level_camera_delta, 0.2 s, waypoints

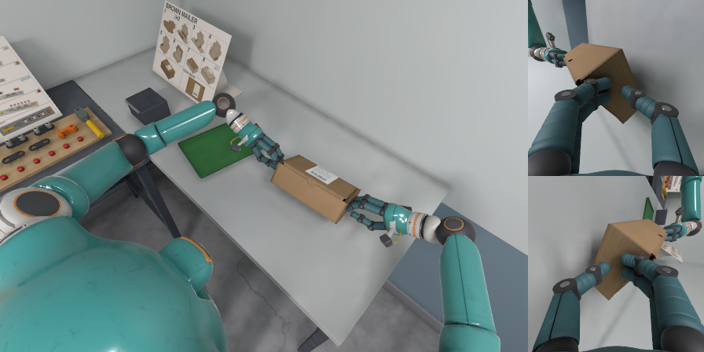R 262 661 387, -67 52 53, -41 -85 31, 14, tips 0 -17 146, 12 14 146, -12 14 146. L 48 662 554, 68 53 -51, -40 85 35, 14, tips 0 17 146, 12 -14 146, -12 -15 146. Base. Camera 759, 2 80 61, 100 -2 0

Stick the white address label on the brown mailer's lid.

R508486518475499520511t500500499i500511503m500511503 L514486511475500520509i500490503m500491503 B501500500
